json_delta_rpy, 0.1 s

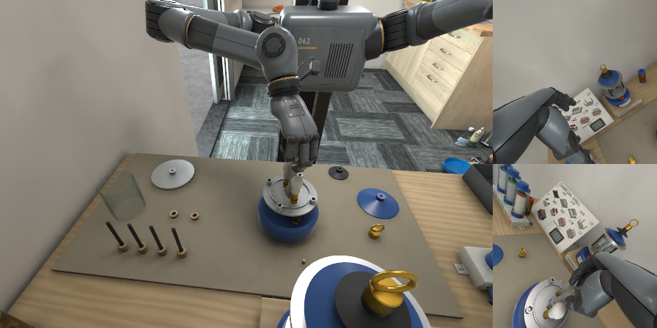R 546 -106 223, 0 -1 -100, 93 38 0, 20, tips 16 29 124, 25 65 124, 6 65 125, -13 40 67. L 610 119 500, -1 0 -100, -100 0 1, 96, tips 17 13 122, 29 -106 123, 6 -107 125, -18 -107 121. Base. Camera 952 -176 562, -75 -7 -66, -8 100 -2

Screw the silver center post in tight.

{"right": {"position": {"x": 0.8, "y": -0.7, "z": 0.2}, "rotation": {"roll": 0.0, "pitch": -0.1, "yaw": 9.7}}}
